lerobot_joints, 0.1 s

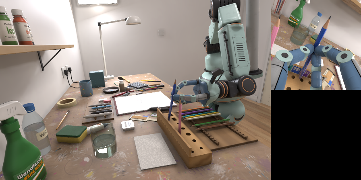R joints -60 53 98 59 -86 65, 454 453 143, 100 0 1, 0 -100 0, 3, tips 0 -12 149, 6 3 146, -7 5 147. Torso joints 194. Base. Camera 669 903 328, -16 -94 -30, -98 19 -7
{"j1.pos": -60.0, "j2.pos": 53.1, "j3.pos": 97.9, "j4.pos": 58.6, "j5.pos": -85.8, "j6.pos": 64.9, "grip.pos": 2, "thumb_x.pos": 0.0, "thumb_y.pos": -12.4, "thumb_z.pos": 148.6, "index_x.pos": 6.0, "index_y.pos": 2.8, "index_z.pos": 145.8, "middle_x.pos": -7.1, "middle_y.pos": 5.1, "middle_z.pos": 146.6, "t1.pos": 193.9, "forward.pos": 0.0, "left.pos": 0.0, "turn_left.pos": 0.0}

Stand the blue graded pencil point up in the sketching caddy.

{"j1.pos": -60.0, "j2.pos": 53.2, "j3.pos": 97.8, "j4.pos": 58.5, "j5.pos": -85.9, "j6.pos": 65.1, "grip.pos": 0, "thumb_x.pos": 0.0, "thumb_y.pos": -5.9, "thumb_z.pos": 145.7, "index_x.pos": 0.5, "index_y.pos": -3.5, "index_z.pos": 141.6, "middle_x.pos": -5.4, "middle_y.pos": 3.3, "middle_z.pos": 145.5, "t1.pos": 193.9, "forward.pos": 0.1, "left.pos": 0.0, "turn_left.pos": 0.0}
